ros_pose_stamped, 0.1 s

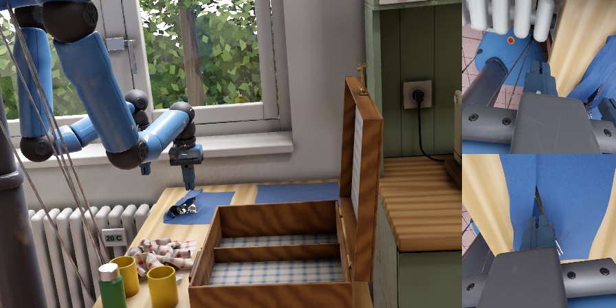R 417 93 66, 0 0 -100, 84 -54 0, 3. L 328 238 99, 0 0 -100, 84 -54 0, 2. Base. Camera -185 -1514 659, 40 87 -28, 89 -45 -10
right_pose: {position: {x: 0.4169, y: 0.0935, z: 0.0659}, orientation: {x: 0.878, y: 0.479, z: 0.000, w: 0.002}}
right_gripper: {position: 0.0025}
left_pose: {position: {x: 0.3285, y: 0.2375, z: 0.0989}, orientation: {x: 0.879, y: 0.477, z: 0.000, w: 0.000}}
left_gripper: {position: 0.0021}
base: {forward: 0.0000, left: 0.0000, turn_left: 0.000}

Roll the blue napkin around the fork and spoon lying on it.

right_pose: {position: {x: 0.4160, y: 0.0918, z: 0.0626}, orientation: {x: 0.874, y: 0.486, z: 0.000, w: 0.002}}
right_gripper: {position: 0.0155}
left_pose: {position: {x: 0.3287, y: 0.2375, z: 0.0988}, orientation: {x: 0.879, y: 0.477, z: -0.001, w: 0.000}}
left_gripper: {position: 0.0060}
base: {forward: -0.0001, left: 0.0000, turn_left: 0.000}
